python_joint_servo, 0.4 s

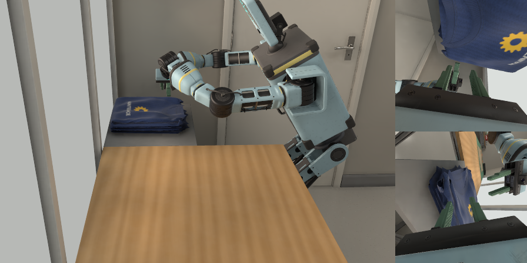R joints 103 40 -69 66 -39 71 9, 624 -156 96, -4 94 -35, 0 35 94, 39. L joints 114 11 -59 66 93 -82 143, 627 -31 163, 2 -61 -79, 100 3 0, 42. Torso joints 322. Base. Camera 610 1840 874, -6 -89 -45, -100 5 3
right.servo_j([1.798, 0.703, -1.211, 1.157, -0.673, 1.232, 0.159])
right.gripper.move(0.039)
left.servo_j([1.996, 0.197, -1.037, 1.145, 1.620, -1.432, 2.491])
left.gripper.move(0.042)
torso.move(0.322)
base.move(0.000, 0.000, 0.000)

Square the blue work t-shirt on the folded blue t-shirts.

right.servo_j([1.798, 0.673, -1.214, 1.130, -0.680, 1.226, 0.153])
